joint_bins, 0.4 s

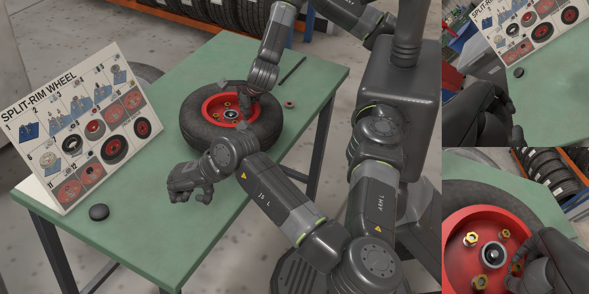R joints 121 3 -116 107 -88 93 -28, 414 -26 85, 0 0 -100, 58 -81 0, 10, tips 15 30 124, 15 67 126, 6 44 74, -10 40 66, -21 39 60. L joints 101 100 -79 126 82 -71 28, 373 421 169, 0 0 -100, -100 0 0, 9, tips 18 -30 106, 18 -65 108, 6 -43 74, -10 -40 66, -22 -39 59. Torso joints 248. Base. Camera 42 1039 940, 29 -69 -66, -92 -39 0

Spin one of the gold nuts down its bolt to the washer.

131 139 126 142 125 127 132 18 128 128 128 129 126 127 128 128 128 128 128 128 128 128 128 128 128 128 128 128 128 128 26 128 128 128 128 128 128 128 128 128 128 128 128 128 128 128 128 128 128 128
